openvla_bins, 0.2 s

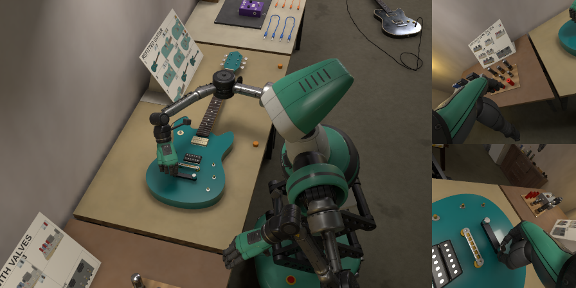R -165 107 1707, 2 66 75, 27 72 -64, 3, tips 14 33 124, 16 60 124, 7 43 71, -10 40 63, -21 40 57. L 91 320 1255, 3 68 74, 100 -7 2, 96, tips 15 12 123, 21 -106 124, 4 -106 125, -13 -107 122, -28 -104 102. Base. Camera 1400, -3 -68 -74

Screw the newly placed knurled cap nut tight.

128 128 128 130 179 184 0 128 128 128 128 128 128 128 128 127 128 128 127 128 128 128 128 128 128 128 128 128 255 128 128 128 128 128 128 128 128 128 128 128 128 128 128 128 128 128 128
